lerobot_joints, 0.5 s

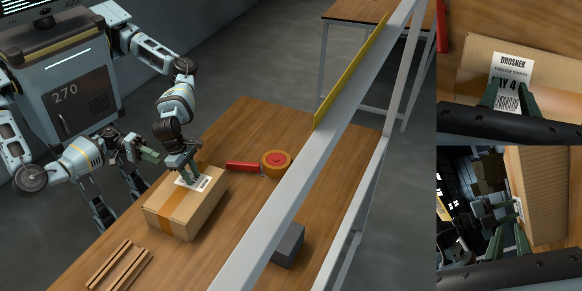R joints 57 16 -97 110 -37 -82 1, 427 45 153, 96 25 -16, -15 -3 -99, 20. L joints 79 15 -81 75 -127 83 74, 568 82 115, 29 8 -95, 26 -97 0, 36. Torso joints 506. Base. Camera 1272 -411 967, -57 51 -65, 72 68 -10
{"right_j1.pos": 56.5, "right_j2.pos": 15.8, "right_j3.pos": -97.2, "right_j4.pos": 109.6, "right_j5.pos": -37.4, "right_j6.pos": -82.5, "right_j7.pos": 1.3, "right_grip.pos": 18, "left_j1.pos": 79.2, "left_j2.pos": 15.2, "left_j3.pos": -80.5, "left_j4.pos": 74.7, "left_j5.pos": -127.3, "left_j6.pos": 83.3, "left_j7.pos": 74.5, "left_grip.pos": 32, "t1.pos": 506.0, "forward.pos": 0.0, "left.pos": 0.0, "turn_left.pos": 0.0}

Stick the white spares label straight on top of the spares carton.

{"right_j1.pos": 57.4, "right_j2.pos": 17.5, "right_j3.pos": -95.5, "right_j4.pos": 118.9, "right_j5.pos": -35.6, "right_j6.pos": -87.7, "right_j7.pos": -4.4, "right_grip.pos": 18, "left_j1.pos": 79.2, "left_j2.pos": 17.4, "left_j3.pos": -82.2, "left_j4.pos": 83.7, "left_j5.pos": -127.2, "left_j6.pos": 86.3, "left_j7.pos": 80.8, "left_grip.pos": 32, "t1.pos": 505.8, "forward.pos": 0.2, "left.pos": 0.1, "turn_left.pos": 0.0}
